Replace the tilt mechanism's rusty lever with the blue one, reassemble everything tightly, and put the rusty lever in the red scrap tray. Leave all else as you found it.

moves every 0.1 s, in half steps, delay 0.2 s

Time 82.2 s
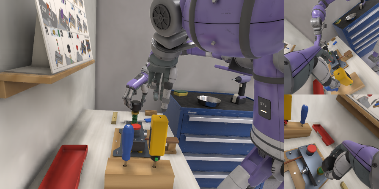C515 R498560430500600501421501439045t515517624i524576625m506576625r490541557e556493505 L515532360500600500506500400066t515494624i524413625m506413625r490460566e563489282

R498500501500422500500
R498500501500418500500e471524481
R498500501499414498500t499521495i499488498r499501499
R498500501499400498500
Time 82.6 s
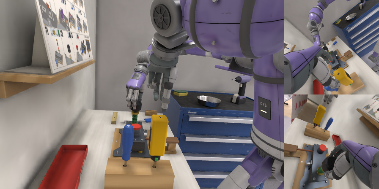C515 R498560430500600501465500406045t515517624i524576625m506576625r490542556e555493504 L515532360500600500506500400066t515494624i524413625m506413625r490460566e563489282

R499500498499390498500
R499500498500388500500
R499498498500400500500
R499496498499434498500
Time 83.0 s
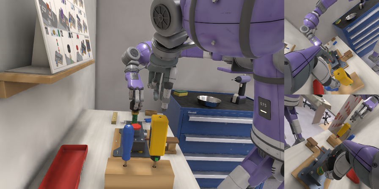C515 R498560430500600500536500407044t514517624i524576625m506576625r489543556e545498496 L515532360500600500506500400066t515494624i524413625m506413625r490460566e563489282

R499494498501472497500
R500496500502492499500
hold
Rt502521496i498488498m500489497
